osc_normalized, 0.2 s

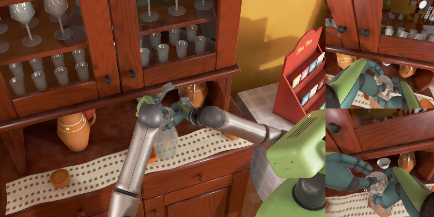R 624 -28 223, 46 56 -69, 76 -64 -1, 46, tips 15 15 125, 20 74 126, 3 78 126, -12 75 121, -27 69 110. L 634 -17 285, 7 -65 -76, -99 -11 0, 26, tips 16 -26 124, 24 -67 125, 6 -67 126, -10 -43 57, -22 -41 52. Camera -146 556 1249, 57 -42 -71, -62 -78 -4

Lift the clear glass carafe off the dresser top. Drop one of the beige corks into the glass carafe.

[0.000, 0.000, 0.000, 0.000, 0.000, 0.000, 0.35, 0.000, 0.000, 0.000, 0.000, 0.000, 0.000, 0.000, 0.000, 0.000, 0.000, 0.000, 0.000, 0.000, 0.000, 0.000, 0.000, 0.000, 0.000, 0.000, 0.000, 0.000, 0.38, 0.000, 0.000, 0.000, 0.000, 0.000, 0.000, 0.000, 0.003, -0.006, 0.000, 0.005, 0.025, 0.001, 0.004, 0.022]
